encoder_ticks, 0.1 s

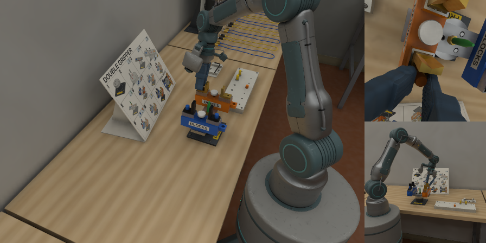R joints 25 25 101 13 64 -44, 501 -161 1022, -6 25 -97, -21 94 26, 14. Torso joints 174. Base. Camera 11 661 1695, 42 -61 -67, -81 -59 3
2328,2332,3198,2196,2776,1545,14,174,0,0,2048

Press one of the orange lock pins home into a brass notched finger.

2328,2330,3199,2197,2777,1543,8,174,0,0,2048
